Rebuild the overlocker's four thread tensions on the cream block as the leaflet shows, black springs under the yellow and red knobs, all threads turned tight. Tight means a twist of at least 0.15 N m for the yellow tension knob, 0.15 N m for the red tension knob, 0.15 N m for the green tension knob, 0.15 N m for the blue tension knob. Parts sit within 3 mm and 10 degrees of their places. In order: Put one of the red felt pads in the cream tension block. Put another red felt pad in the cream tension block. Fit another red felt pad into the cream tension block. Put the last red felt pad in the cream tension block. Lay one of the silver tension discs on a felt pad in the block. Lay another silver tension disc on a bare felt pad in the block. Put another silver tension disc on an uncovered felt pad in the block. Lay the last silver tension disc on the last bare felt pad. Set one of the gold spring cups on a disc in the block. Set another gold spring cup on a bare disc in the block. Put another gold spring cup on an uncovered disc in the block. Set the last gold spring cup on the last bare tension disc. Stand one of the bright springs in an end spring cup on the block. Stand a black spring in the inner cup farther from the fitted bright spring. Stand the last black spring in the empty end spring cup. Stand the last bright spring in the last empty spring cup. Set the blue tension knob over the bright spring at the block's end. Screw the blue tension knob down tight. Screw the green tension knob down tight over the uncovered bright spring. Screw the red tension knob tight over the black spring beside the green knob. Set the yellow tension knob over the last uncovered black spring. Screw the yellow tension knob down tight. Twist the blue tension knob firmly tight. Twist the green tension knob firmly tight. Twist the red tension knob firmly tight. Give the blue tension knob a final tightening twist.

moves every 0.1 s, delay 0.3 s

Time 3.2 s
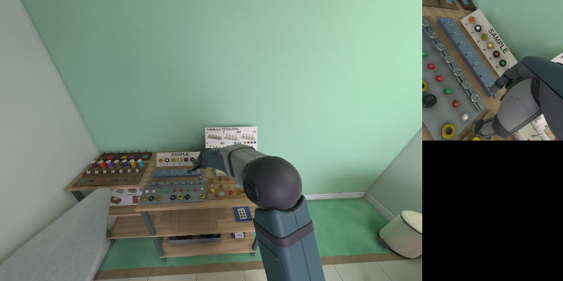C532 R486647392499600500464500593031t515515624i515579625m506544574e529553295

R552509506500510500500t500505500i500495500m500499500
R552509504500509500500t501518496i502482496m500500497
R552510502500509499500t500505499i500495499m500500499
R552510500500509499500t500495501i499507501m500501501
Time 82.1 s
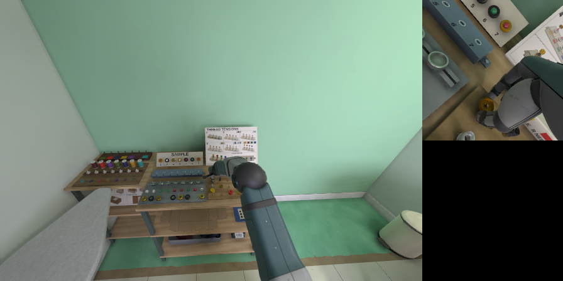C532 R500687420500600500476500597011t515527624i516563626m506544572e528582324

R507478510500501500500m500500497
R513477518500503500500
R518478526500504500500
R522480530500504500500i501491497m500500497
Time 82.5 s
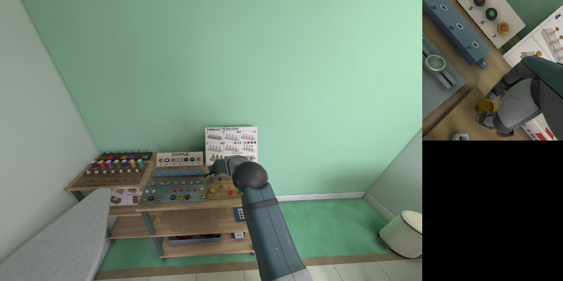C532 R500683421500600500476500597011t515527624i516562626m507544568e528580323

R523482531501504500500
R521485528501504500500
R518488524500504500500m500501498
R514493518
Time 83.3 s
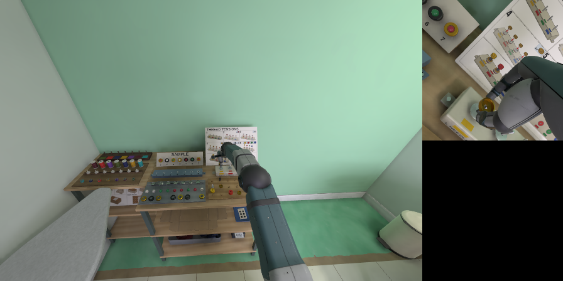C532 R515668442500600499486501599012t515526624i515562625m507545562e535591331

hold
R500504501
R500507502
R500508501
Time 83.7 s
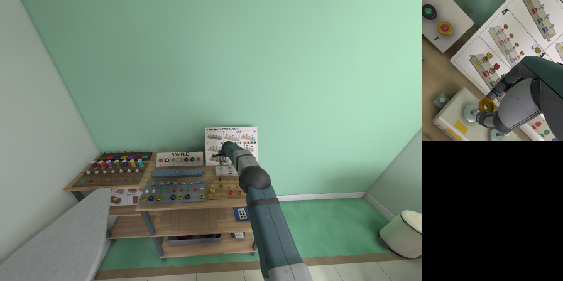C532 R516668443500600500487500599012t515526624i515562625m507545562e535592331

R501509500
R501513499
R500516500
R500514501
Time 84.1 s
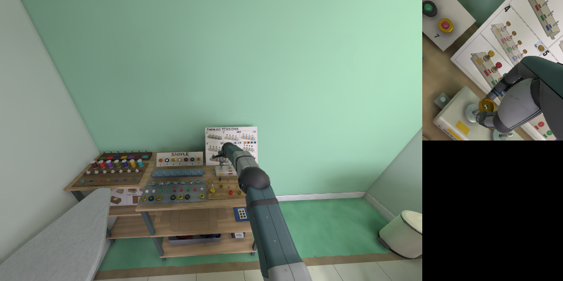C532 R516671444500600500487500599012t515526624i515562625m507545562e535594332

R500510500
R500506500
hold
R500500500
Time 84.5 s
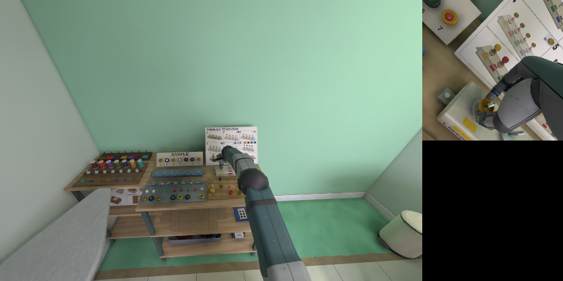C532 R516677444500600500487500599012t515526624i516562625m507545562e535597333

hold
Rt502507499i501494499
R500499500t500502500i500498500
R500498500t500499500i500501500
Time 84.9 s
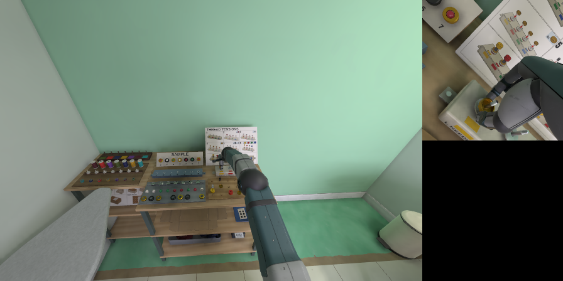C532 R516678444500600500487500599012t515526624i516562625m507545562e535597333

R500498500t500497500i500503500
R500497500t500495500i500505500
R500495500t500489500i500514500m500499505
R500493500t500493500i500511500m500499506
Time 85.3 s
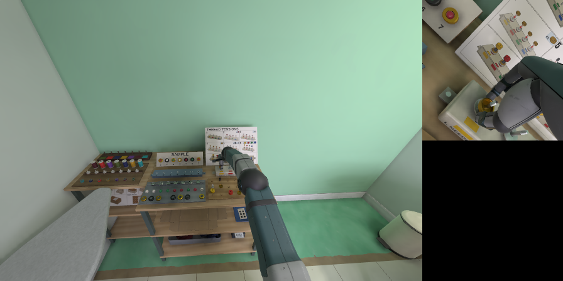C532 R516677444500600500487500599015t515524624i515564626m507545562e535597333

R500487500t500497500m500500506
R500480498t500501500m500500506
R500477487m500500506
R499481474500499500500
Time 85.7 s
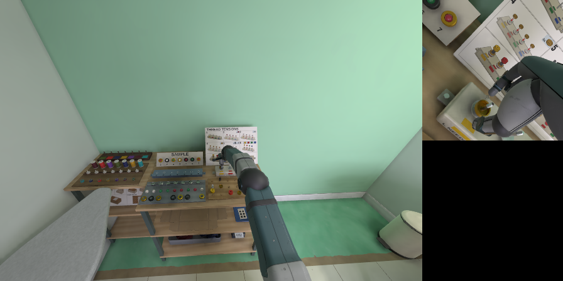C532 R516674444500600500487500599029t515516624i515576626m507544568e535595332

R498494463
R497509457499499500500
R497517456499498500500
R497519456
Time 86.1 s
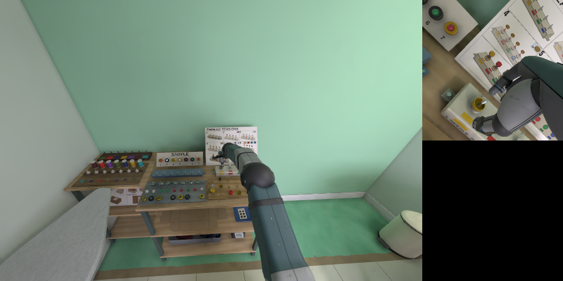C532 R516667434500600501486499599028t515517624i515576626m507544574e535580325

R498518460499499500500
R498516466499499500500
R498514476
R499511484500499500500
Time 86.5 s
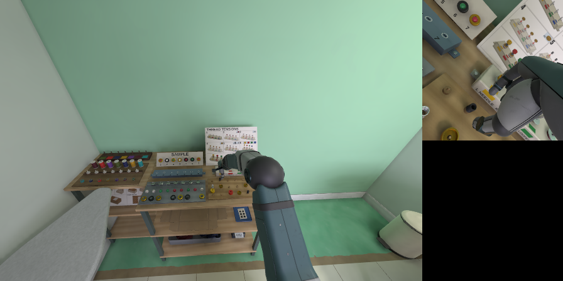C532 R515675415500600501484499599028t515517624i515576626m507544574e535570317

R499506492
R500502498
R500501500499500500500
hold
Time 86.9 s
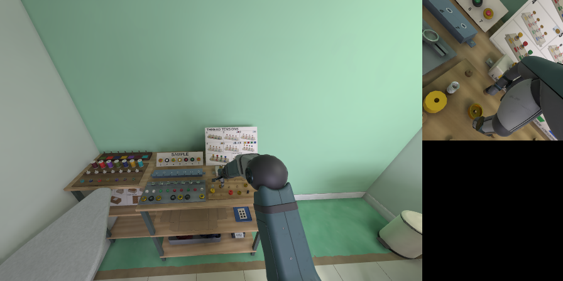C532 R514679407500600501483499599028t515517624i515576626m507544574e534568315

hold
R500508500t500505500i500494500
R500516499
R500516500t500505500i500494500
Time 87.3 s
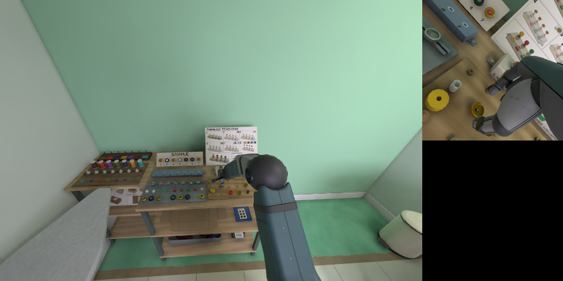C532 R514680407500600500483500599028t515517624i515576626m507544574e534568315

R500512500t500504500i500493500
R500507500t500504500i500493500
Rt500504500i500493500
Rt499505500i500493500
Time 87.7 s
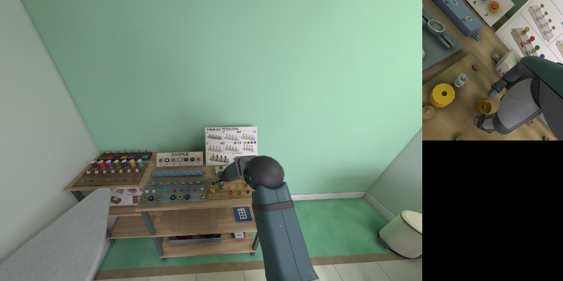C532 R514686407500600500483500599019t516523625i515569626m507544574e534571318

Rt499505500i500493500
Rt500503499i501495498
Rt501507498i502491497m500500497
R501499499t501509497i501490496
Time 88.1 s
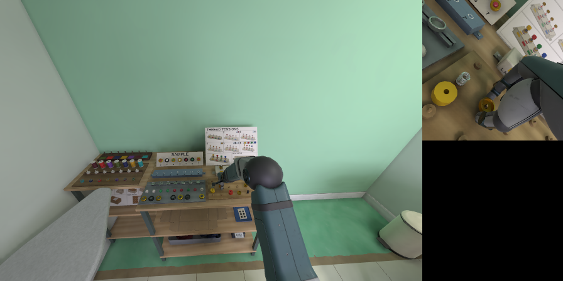C532 R514687407500600500483500599013t515526625i515563627m507544574e534571318

R501495499t501510498i501489497m500500497
R501490501m500500497
R503484506500501500500m500500497
R506480514m500500497
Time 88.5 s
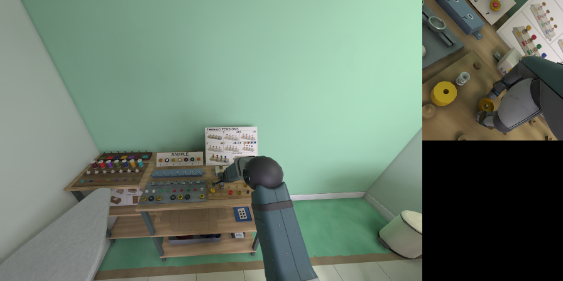C532 R514686407500600500483500599011t515527624i515562626m507544571e534571318

R512480524500502500500
R517481533500504500500m500500497
R519484537500504500500
R519486538500504500500
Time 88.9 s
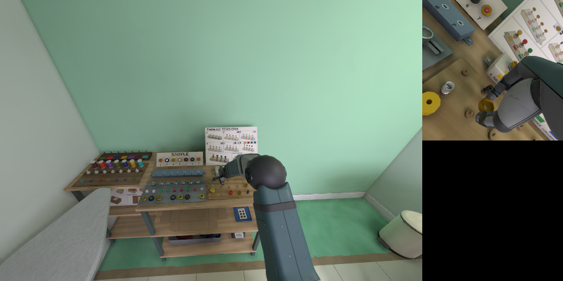C532 R516679411500600500484500599012t515526625i515561626m507544568e535569317

R519487538501504500500m500500497
R519488538501503500500
R518489535500503500500
R515491529500503500500
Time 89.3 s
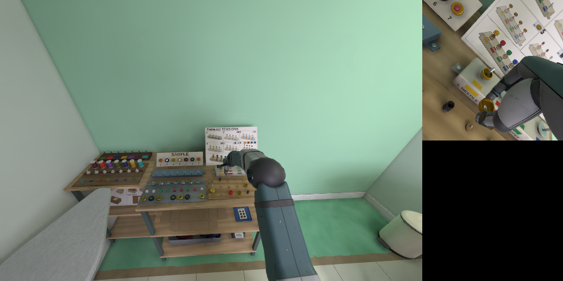C532 R525671430500600500491500600012t515526625i515561626m507544565e539578324

R512495522
R508499515501501500500
R504500508
hold
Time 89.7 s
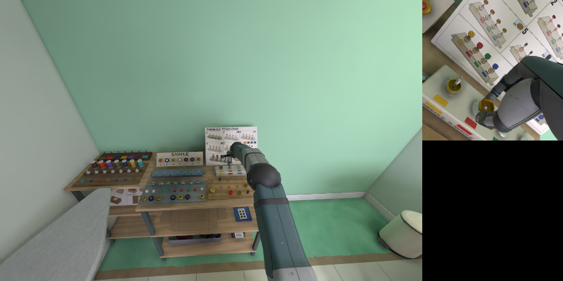C532 R531668443500600499495501600012t515526625i515561626m507544563e541589330

hold
R501503500501500500500
R501507500
R501509500
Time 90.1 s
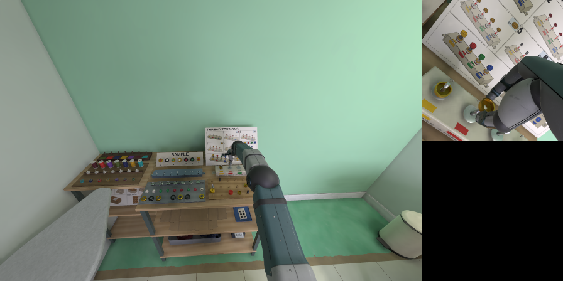C532 R532668445500600500495500600012t515526625i515561626m507544563e542591331

R500510500
R500512500
R500515500
R500514500
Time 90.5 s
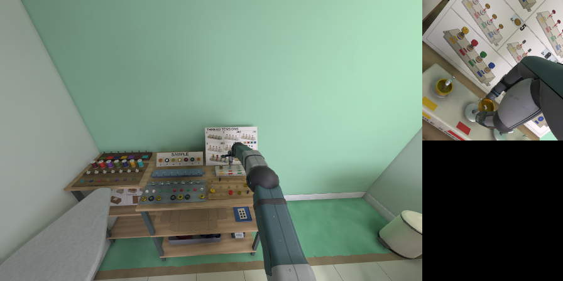C532 R533671445500600500495500600012t515526625i515561626m507544563e542593332

R500511500
R500506500
hold
hold
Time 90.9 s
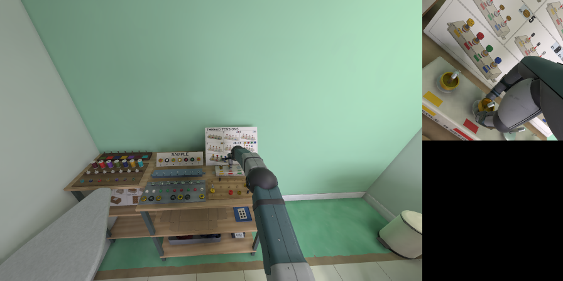C532 R533677445500600500495500600012t515526625i515561626m507544563e542595333

hold
R500499500t501505499i501495499
R500498500t500499500i500499500
R500497500t500498500i500502500
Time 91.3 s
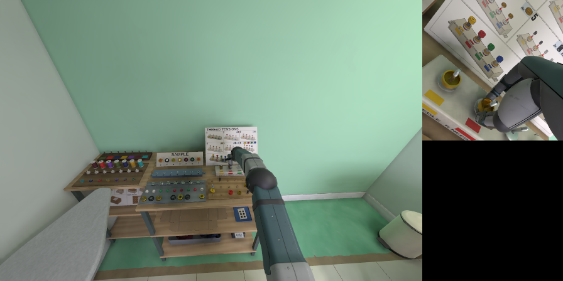C532 R533678445500600500495500600012t515526625i515561626m507544563e542596333

R500497500t500496500i500504500
R500495500t500491499i500513499m500500502
R500492500t500490499i500514499m500497504
R500486499t500496500m500498507
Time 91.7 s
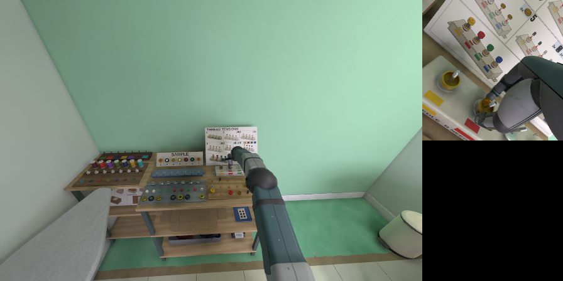C532 R533677445500600500495500600015t515524625i515563626m507544563e542595333

R501480497i500504500m499499507
R503479485m499501506
R506482470500501500500m499502504
R508493459t500501500i500499500
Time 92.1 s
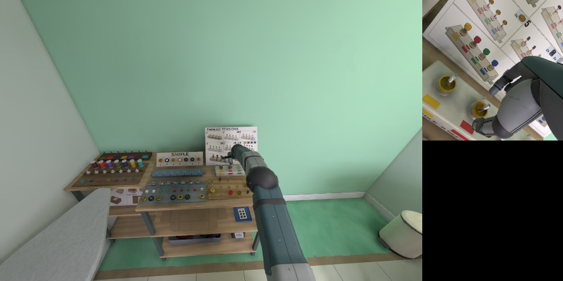C532 R533671444500600500495500600029t515516624i515577625m507542570e542592331

R509504453499501500500
R510511451499501500500
R510513451499502500500
R510513451
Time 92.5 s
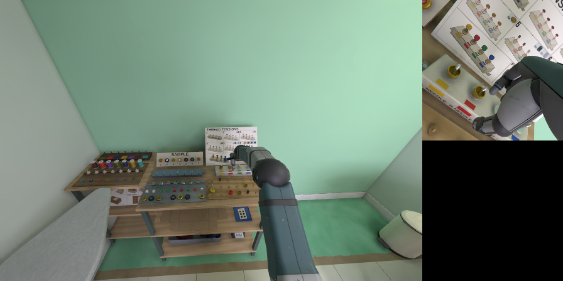C532 R535667431500600501497499600028t515517624i515577625m506544574e543578324

R509514452499502500500
R508514457
R507513464499501500500
R505513475499501500500
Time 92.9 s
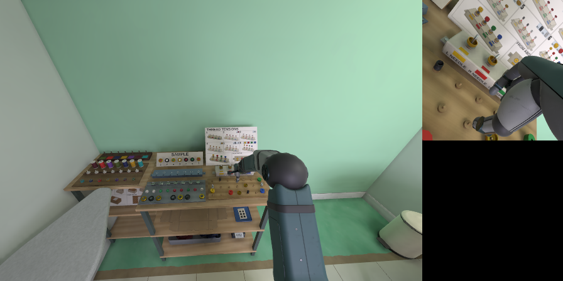C532 R540673407500600501499499600028t515517624i515576625m506544574e545563311

R504512485
R502507494
hold
R500500500
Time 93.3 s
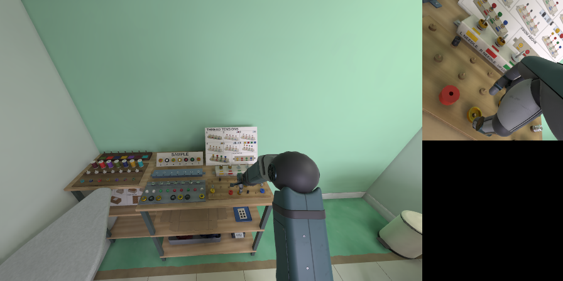C532 R542678395500600501501499600028t515517624i515576625m506544574e546560308

hold
R500502500t500505500i500495500
R500509500
R501516500t500505500i500495500
R501517500t500504500i500495500
R500513500t500504500i500495500
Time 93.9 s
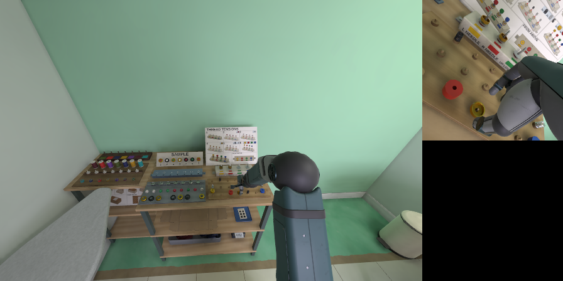C532 R543680394500600500501500600027t515518624i515575625m506544574e546560308

R500507500t500504500i500495500
R500502500t500505500i500495500
Rt500505500i500495500
Rt500505500i500495500
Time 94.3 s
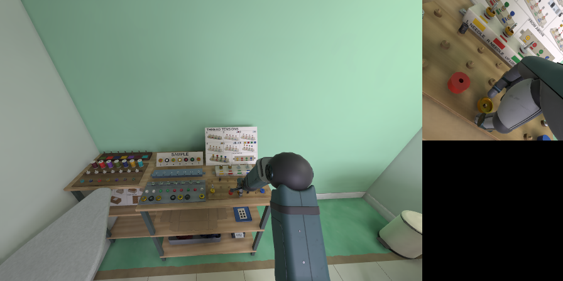C532 R543686394500600500501500600018t516524625i516569625m506544574e546564312

Rt500502499i500498499
Rt500505498i500494498m500500499
R500499500t500508497i501491497m501500497
R500494500i501492498
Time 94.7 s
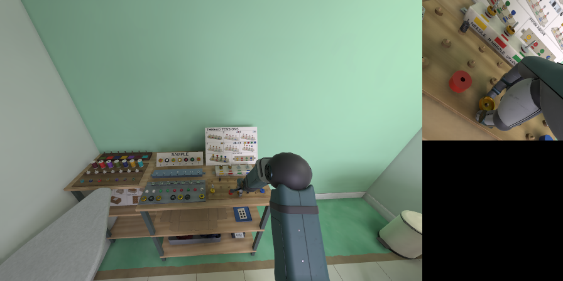C532 R543687394500600500501500600012t516528625i516565626m506544574e546564312

R500489501t500508498i501492498m500500497
R502483509m500500497
R503480521500501500500m500500497
R505480534m500500497
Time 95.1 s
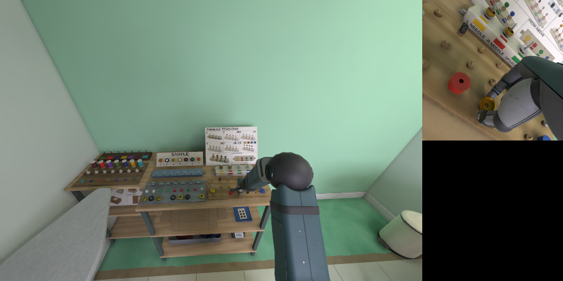C532 R543685394500600500501500600011t515528624i515564625m507544571e546563312

R506482545500501500500
R507485549m500500497
R507487550501501500500
R507487551501501500500m500500497
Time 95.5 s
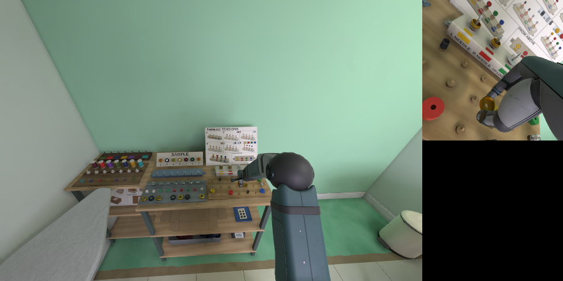C532 R544676409500600500502500600011t515528624i515564625m507544567e546565314

R508487550
R507489545501501500500
R506491539m500501499
R504495530
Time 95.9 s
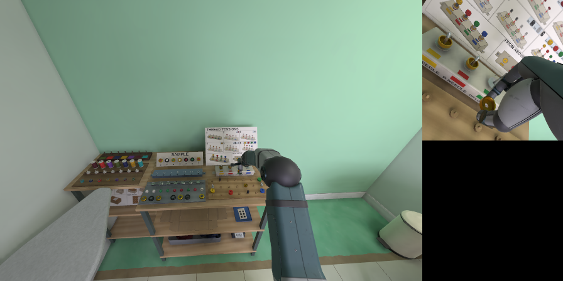C532 R547670431500600499503501600011t515528624i515564625m507544564e548577323

R503499520
R502500510
hold
hold
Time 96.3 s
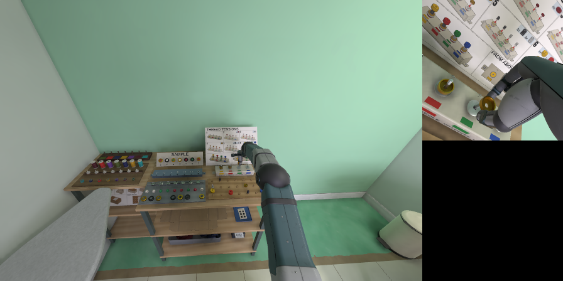C532 R549668444500600500504500600011t515528624i515564625m507545563e548590330

hold
R499504500
R499508500
R499510500
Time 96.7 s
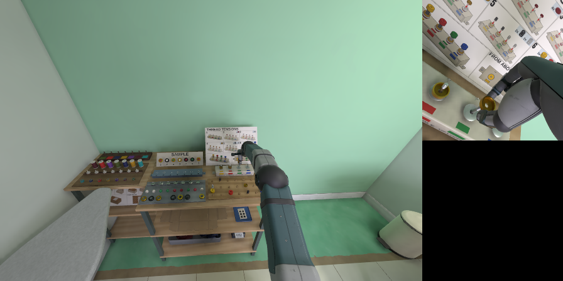C532 R549668445500600500504500600011t515528624i515564625m507545563e549591331

R500510500
R500512500
R500515500
R500514500
